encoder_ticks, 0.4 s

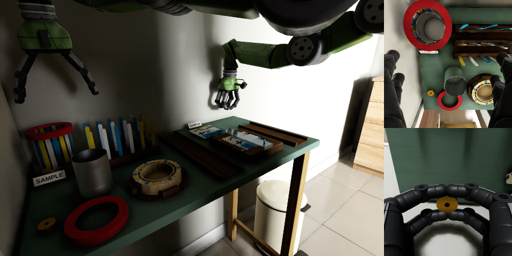R joints -3 28 26 45 142 115 47, 647 -162 60, 8 1 -100, -14 99 0, 0, tips 19 -7 129, 18 5 129, -18 5 130, -18 -7 130. L joints 31 12 79 20 52 -129 107, 555 457 223, 17 0 -99, 1 -100 0, 126, tips 18 74 146, 18 -74 147, -18 -74 147, -18 74 147. Torso joints 712. Base. Camera -18 440 280, 81 -50 -33, -54 -84 -4
2010,2368,2342,2560,3666,3358,2586,0,19,-7,129,18,5,129,-18,5,130,-18,-7,130,2403,2187,2951,2273,2636,582,3266,126,18,74,146,18,-74,147,-18,-74,147,-18,74,147,712,0,0,2048

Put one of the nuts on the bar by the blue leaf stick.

1994,2159,2536,2638,3629,3487,1994,0,18,-4,127,18,-1,126,-18,-3,126,-18,0,126,2403,2188,2950,2273,2635,582,3266,126,18,73,147,18,-74,147,-18,-74,147,-18,74,147,712,0,0,2048
